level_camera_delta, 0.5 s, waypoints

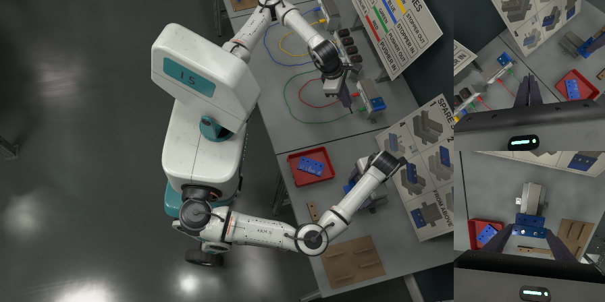R 410 1311 413, -2 100 0, 25 0 -97, 91. L 390 1231 717, 45 88 -17, -35 0 -94, 4. Base. Camera 1432, -2 92 40, 100 3 0

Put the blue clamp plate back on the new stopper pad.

R518516506500500498490 L500500500500500500496 B500500500
